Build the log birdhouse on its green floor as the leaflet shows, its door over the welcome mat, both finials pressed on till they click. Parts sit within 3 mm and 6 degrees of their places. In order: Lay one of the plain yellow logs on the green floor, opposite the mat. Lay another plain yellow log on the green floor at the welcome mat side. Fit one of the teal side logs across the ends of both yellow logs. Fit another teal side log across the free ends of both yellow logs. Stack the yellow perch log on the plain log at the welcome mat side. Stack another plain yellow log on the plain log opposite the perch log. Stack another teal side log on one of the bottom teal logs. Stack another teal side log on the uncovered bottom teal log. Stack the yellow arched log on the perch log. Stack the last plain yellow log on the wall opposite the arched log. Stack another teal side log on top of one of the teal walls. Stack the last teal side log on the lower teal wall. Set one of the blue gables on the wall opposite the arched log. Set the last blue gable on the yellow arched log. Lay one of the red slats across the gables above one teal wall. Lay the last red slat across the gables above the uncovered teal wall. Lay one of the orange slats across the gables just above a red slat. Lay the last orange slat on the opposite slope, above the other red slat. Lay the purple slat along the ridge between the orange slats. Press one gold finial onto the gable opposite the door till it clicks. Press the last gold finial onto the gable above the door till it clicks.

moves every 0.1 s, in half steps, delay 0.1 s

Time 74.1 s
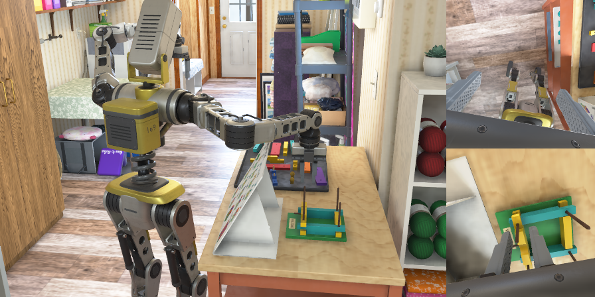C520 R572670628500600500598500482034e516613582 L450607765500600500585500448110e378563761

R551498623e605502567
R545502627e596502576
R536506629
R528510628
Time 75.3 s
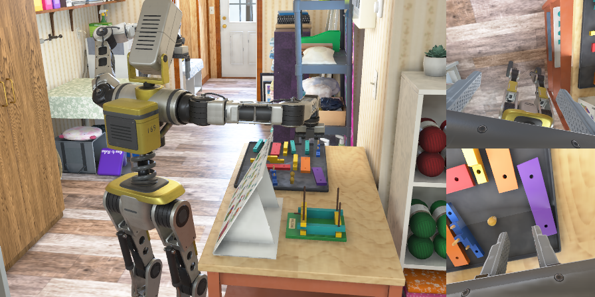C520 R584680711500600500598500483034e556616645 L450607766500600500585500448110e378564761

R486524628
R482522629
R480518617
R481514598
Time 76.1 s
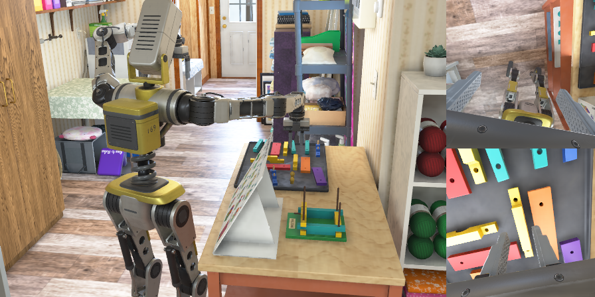C520 R578686750500600500599500483034e546621686 L450607766500600500585500448110e378564761

hold
hold
R500500500
hold
R500518494
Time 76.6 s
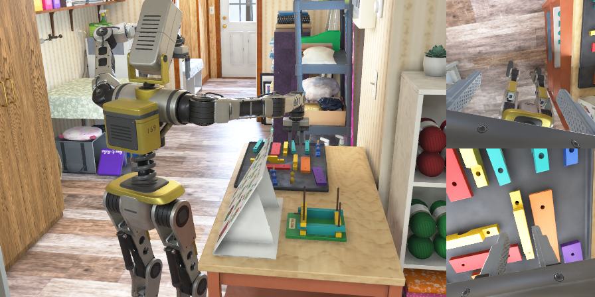C520 R578686750500600500599500483034e546621686 L450607766500600500585500448110e378564761

R500548483
R501562481
R500554489
R501536498500502500500
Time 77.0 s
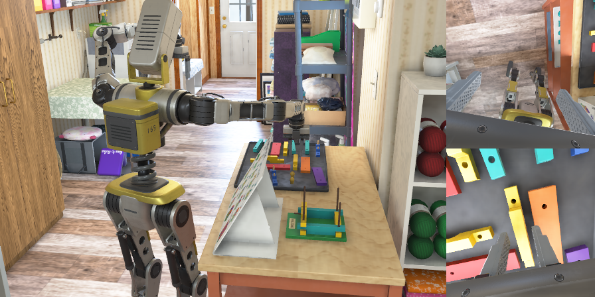C520 R578697747500600500599500483034e546626684 L450607765500600500585500448110e378564761

R499522502
R499510502
hold
hold
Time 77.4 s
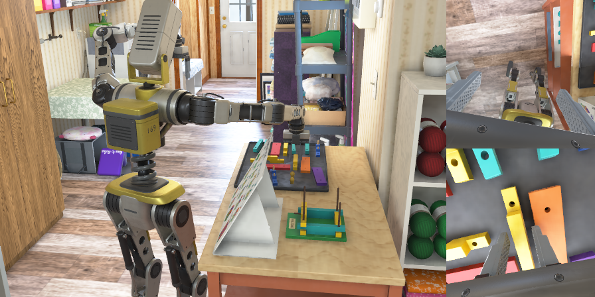C520 R578700747500600500598500482034e545628685 L450607766500600500585500448110e378564761

R500500500500500500466
hold
hold
hold
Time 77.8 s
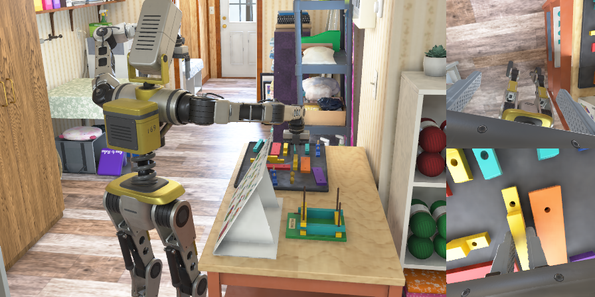C520 R578700747500600500598500482017e545628685 L450607766500600500585500448110e378564761

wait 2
R500476500
R500448496
R502422479
R504416458
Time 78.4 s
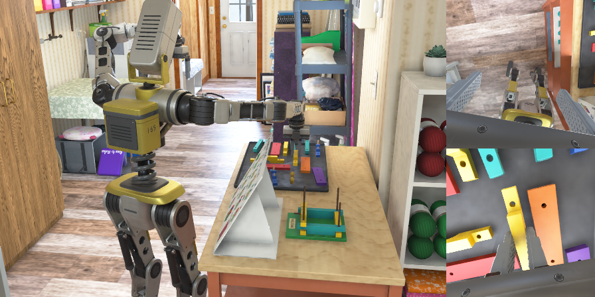C520 R578690745501600500598499482017e549623681 L450607766500600500585500448110e378564761

R507430421
R509452387
R512470369
R512478365
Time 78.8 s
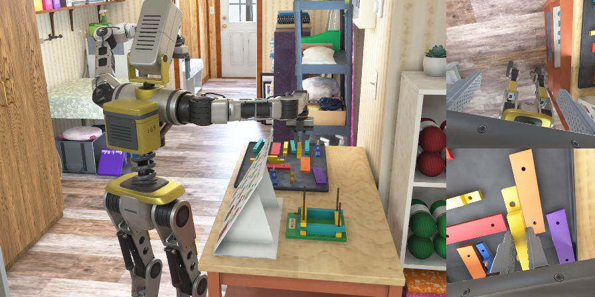C520 R580679724501600500598499482017e556617656 L450607765500600500585500448110e378564761

R510478366
R511474366
R511472366
R511472366
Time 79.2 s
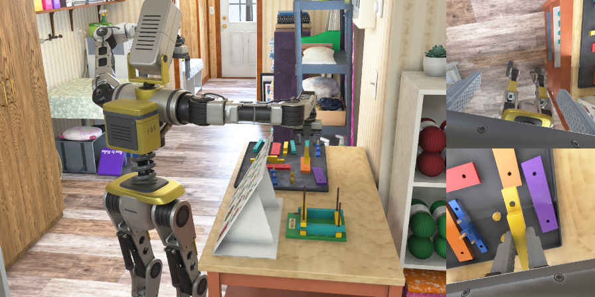C520 R582673696501600500598499482017e554615629 L450607766500600500585500448110e378564761

R511472368
R511472368
R511476366
R511480366
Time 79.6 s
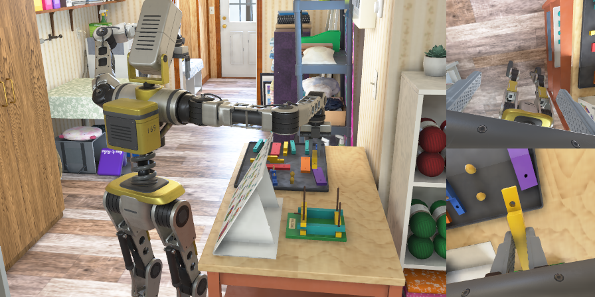C520 R585667668501600500598499482017e544613608 L450607766500600500585500448110e378564761

R511488366e442506425 Le502500501
R511494366e442510435
R511498366e445508445
R512500365
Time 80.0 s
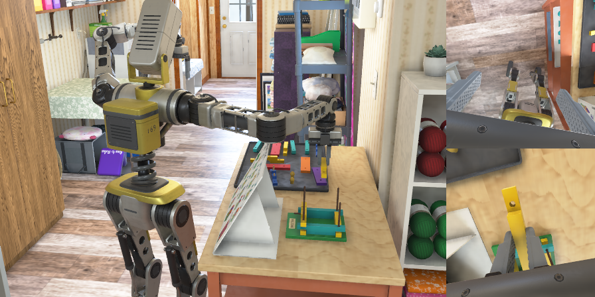C520 R587666639500600500598500482017e532614593 L450607765500600500585500448110e378564762

R512500365
R512500369
R509500387e468500478
R508500411e479506487
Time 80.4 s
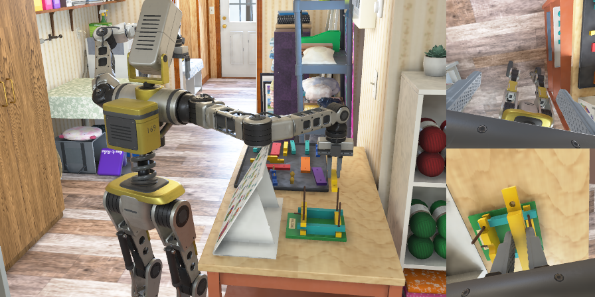C520 R589666612500600500598500482017e522614586 L450607765500600500585500448110e378564762

R505498440
R503500460
R501500481
R500500494
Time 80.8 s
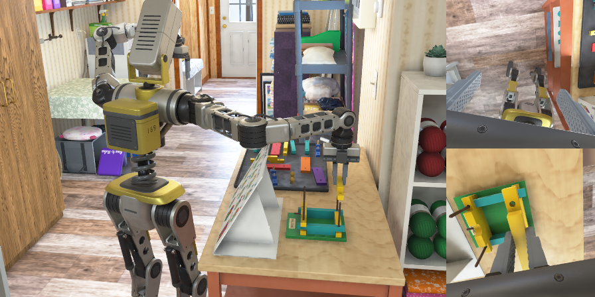C520 R590666602500600500598500482017e520614585 L450607766500600500585500448110e378564761

hold
hold
R502510501
R503522499
R502530501
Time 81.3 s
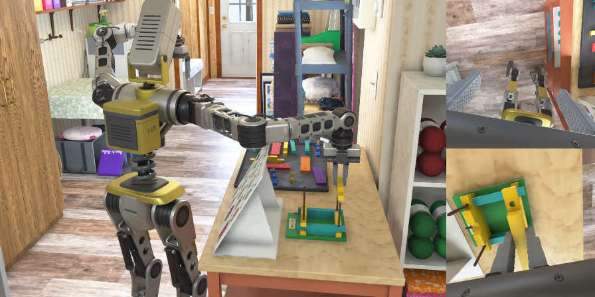C520 R590667602500600500598500482017e521614585 L450607766500600500585500448110e378564761

R500536500
R500554500
R503574499e505518504
R503578499e509518506
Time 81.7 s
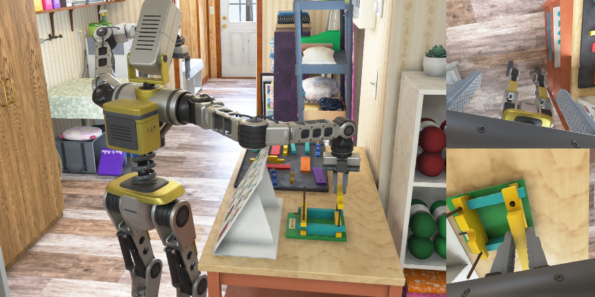C520 R591677602500600500598500482017e521616585 L450607766500600500585500448110e378564761

R502568501e510516506
R500546500
R500524500
hold
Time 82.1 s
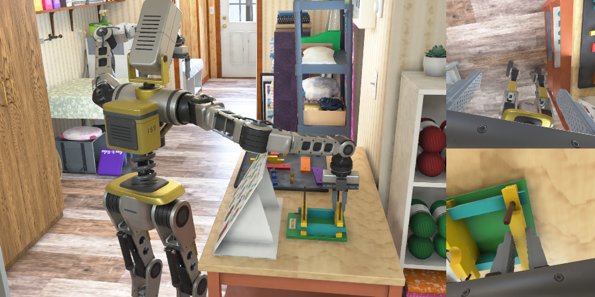C520 R591690602500600500598500482017e522619586 L450607766500600500585500448110e378564761

R500502500
hold
hold
R500500500500502500510
R500500500500502500509
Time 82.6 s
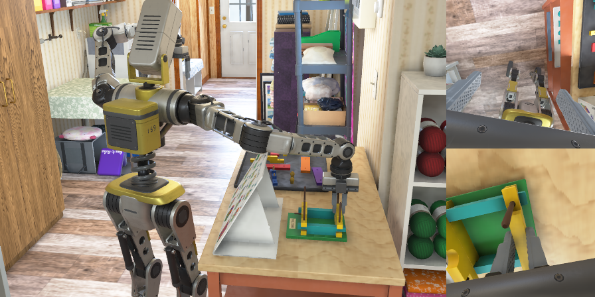C520 R591690602500600500598500482017e522619586 L450607766500600500585500448110e378564761

R500500500500500500500
hold
R500488500
R500466500
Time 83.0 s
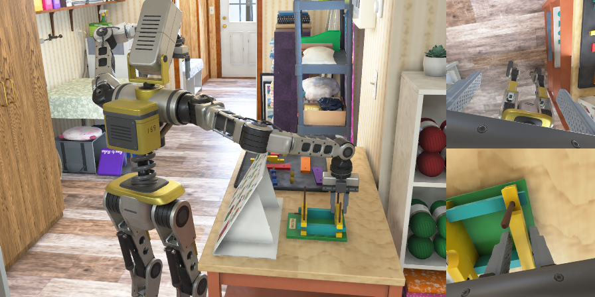C520 R591690602500600500598500482026e522618586 L450607766500600500585500448110e378564761

R498442506500502500500
R496422516500506500500e491490494
R494422541500512500500
R491440576500514500500
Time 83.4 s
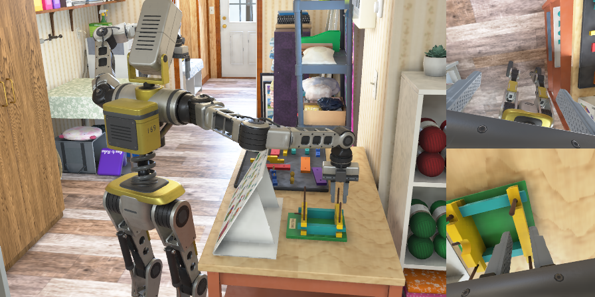C520 R590677604501600500598499479026e521616585 L450607765500600500585500448110e378564762

R485464604499516502504
R483484616499516502500e530500521
R482496618500516500500e535504525
R482500618502516501500e541502532
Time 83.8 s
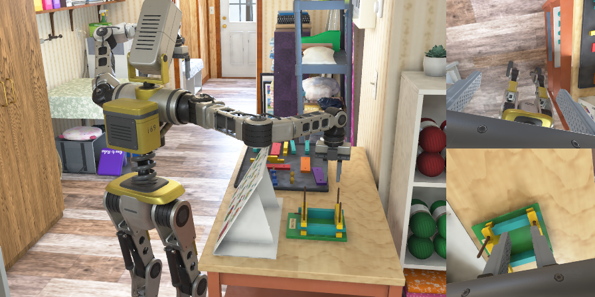C520 R587670626500600499595499468030e527615589 L450607766500600500585500448110e378564762

R480508617502516501500
R476518616502516501500
R474532610500516500500
R473540608500516500500
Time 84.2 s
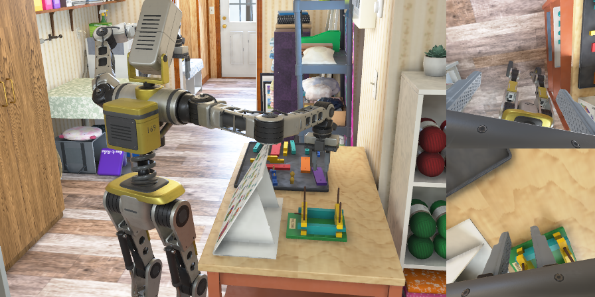C520 R583672651500600500590500457030e537614598 L450607766500600500585500448110e378564762

R470544606500516500500
R464544604502516501500
R460538594502516501500
R459526574502512501500
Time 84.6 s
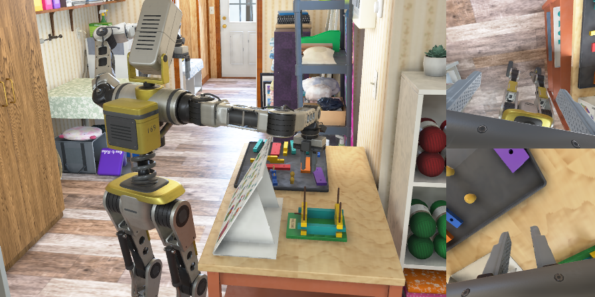C520 R575682674500600500584500446030e546614611 L450607766500600500585500448110e378564762

R464514552501508498500
R469506528501506498500
R479502513
R491500505502502501500
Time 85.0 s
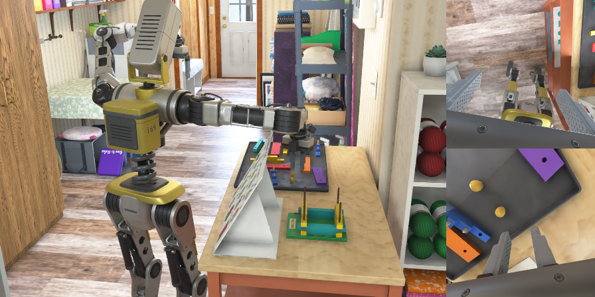C520 R568685683500600500581499441030e549615615 L450607766500600500585500448110e378564762

hold
hold
B499500501
B500500508
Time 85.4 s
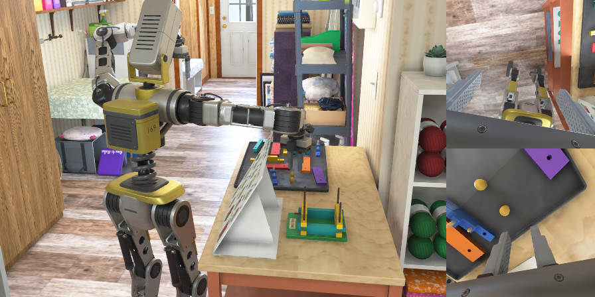C520 R567685684500600500581500441030e549615615 L450607766500600500585500448110e378564761

B501500522
R499500502 B502500538
R498500504 B502500551
L497500501 B502500561
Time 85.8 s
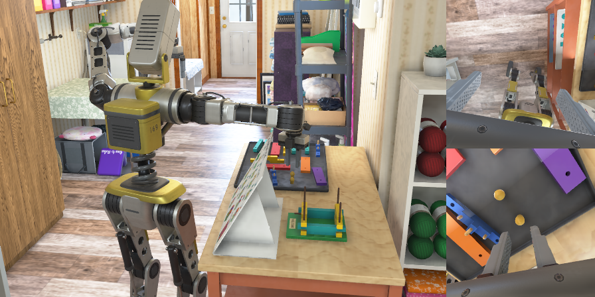C520 R565685698500600500586500449030e554615628 L440607768500600500590500457110e369564756

R499500502 B503500569
L498500499 B503500573
R499500502 B503500572
B503501567
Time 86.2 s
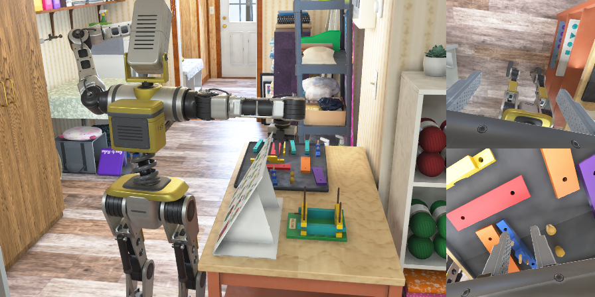C520 R556685728500600500595500468030e560615657 L419607769500600500597500476110e352564743

B502501560
B502500549
R501500498 B501500536
B501500520
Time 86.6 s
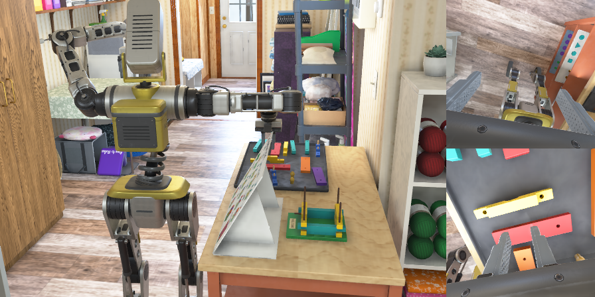C520 R546685747500600500599500483030e560615678 L404607767500600500600500491110e342564732

L502500501 B503500506
R502500496 L502500501 B512500499
B526500499
B541500499
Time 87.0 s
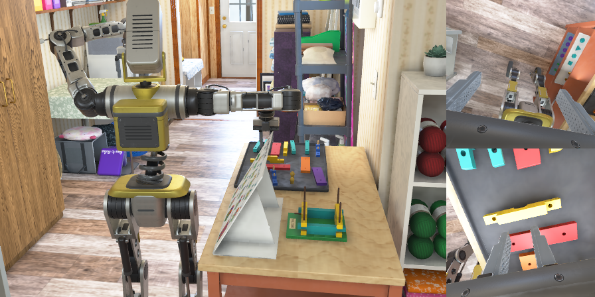C520 R546684752500600501599500484030e560615683 L404607771500600500600500492110e342564736

R500502506 B552500499
B559500499
B561500499
B560500499
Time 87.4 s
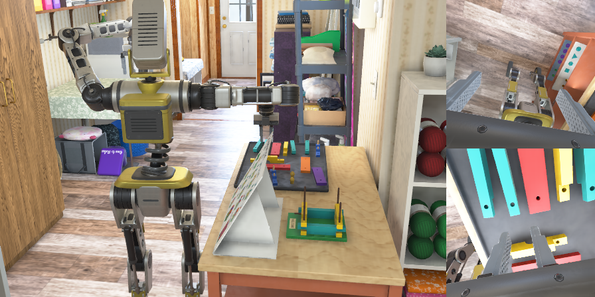C520 R548685776500600500599500484030e562615707 L406607796500600500600500492110e344564760

B554500499
B545500499
B532499499
B518500499
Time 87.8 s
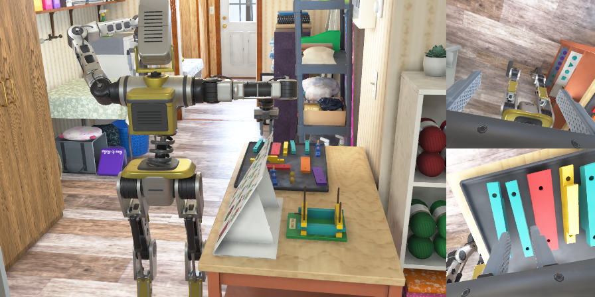C520 R550685796500600500599500483030e564615726 L408607817500600500600500492110e346564780

hold
hold
hold
hold
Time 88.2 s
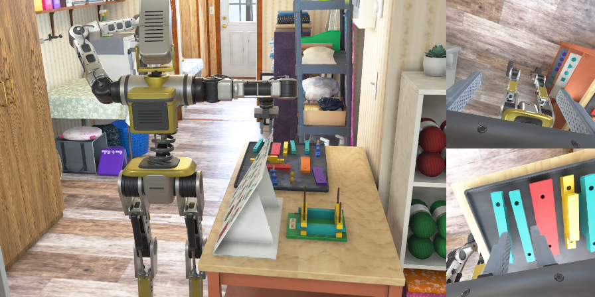C520 R550685796500600500599500483030e564615727 L408607817500600500600500491110e346564782

hold
hold
hold
R501536492
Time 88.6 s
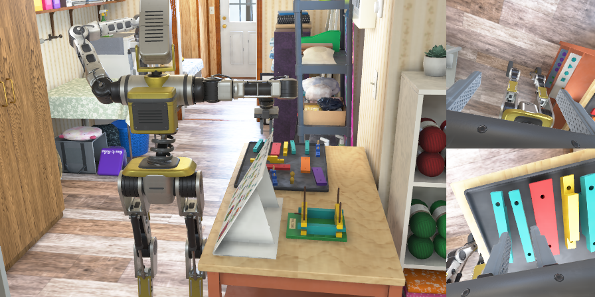C520 R550685797500600500599500483030e564615727 L408607817500600500600500491110e346564782

R500570485
R502570486
R500546494
R500528500
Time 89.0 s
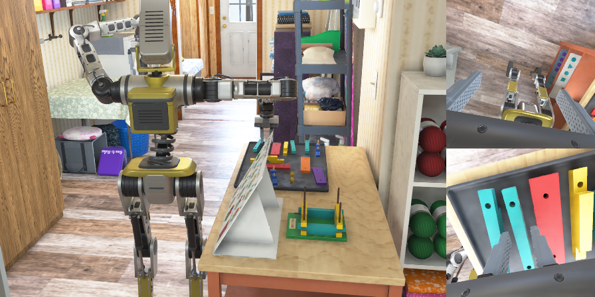C520 R550697794500600500599500483030e564616729 L408607817500600500600500491110e346564782

R500516500
R500508500
hold
hold
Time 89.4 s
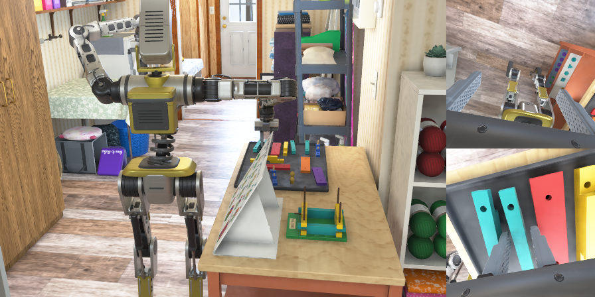C520 R550700795500600500599500483030e564616730 L408607817500600500600500491110e346564782

R500500500500500500470
hold
hold
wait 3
R500474500
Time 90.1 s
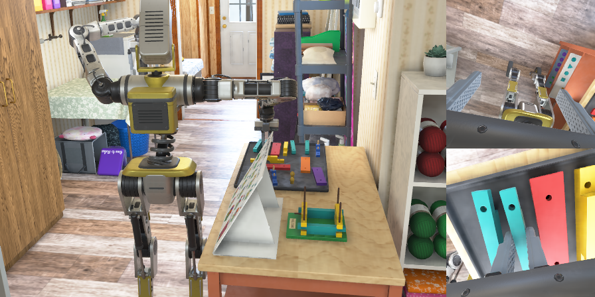C520 R550700795500600500599500483017e564616730 L408607817500600500600500491110e346564782

R503448499500502500500
R514426493500508500500
R532418481498516499500
R564428466498522499500
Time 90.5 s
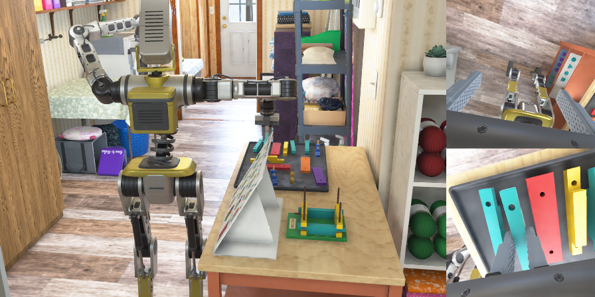C520 R552688794500600501598500479017e564614723 L408607817500600500600500491110e346564782

R591446451500526500500
R606464442499530502500
R611474440500530500500e493500449
R611476440498528499500e492504460
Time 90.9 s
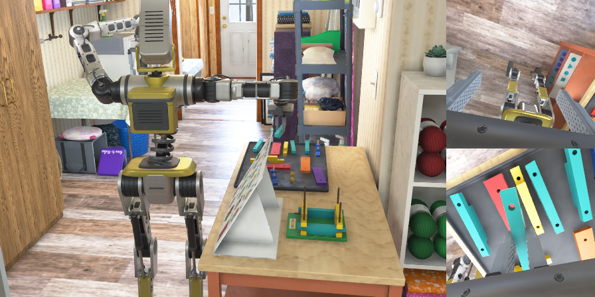C520 R571677783499600500592501460017e562613711 L408607817500600500600500491110e346564782

R609472439498528499500e494502472
R609468441500528500500e498500484
R610468441501528498500e499502493
R610470441499528497500
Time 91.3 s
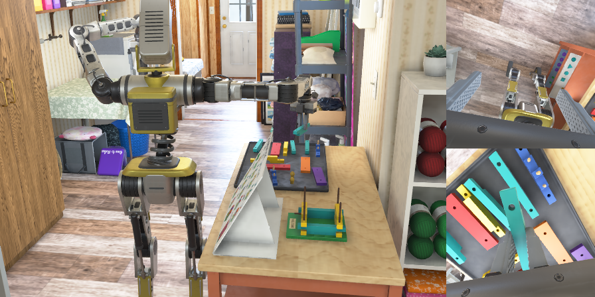C520 R595671770499600500582501442017e561613707 L408607817500600500600500491110e346564782

R608474442499528497500
R594482450498524499500
R577490460499520497500
R554496474499514497500
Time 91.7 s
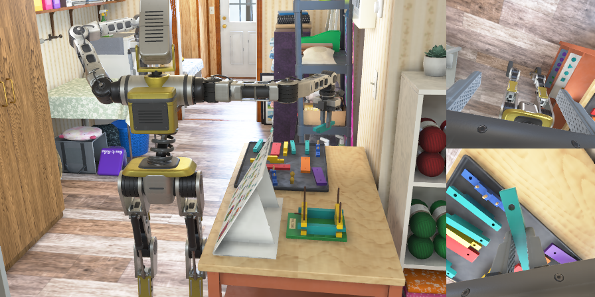C520 R616666759499600500569501428017e562613712 L408607817500600500600500491110e346564782

R535500484499508497500
R516500492
hold
R500500500500500500500
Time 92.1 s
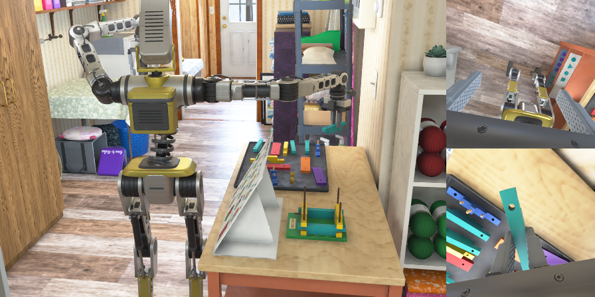C520 R622666755500600500565500424017e563613714 L408607817500600500600500491110e346564782

R499500502
hold
hold
B499500495
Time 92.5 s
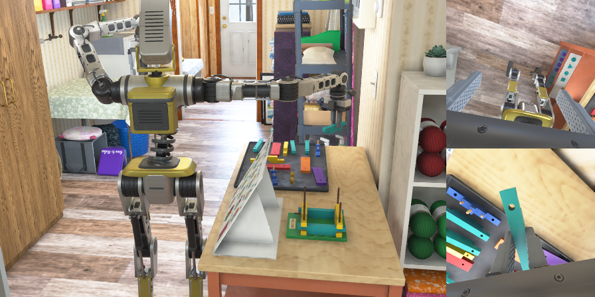C520 R622666755500600500565500424017e563613715 L408607817500600500600500491110e346564782

B499500485
B498500474
R502500496 B498500464
R502500496 L503500499 B497500454
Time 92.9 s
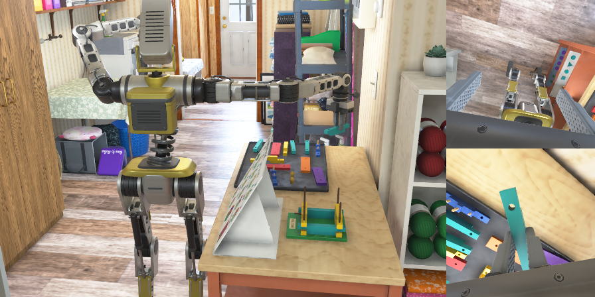C520 R624666741500600500560500420017e562613705 L415607818500600500599500485110e351564787

B497500445
R501500498 B496500438
B496500431
R499500497 L500500500 B496501426
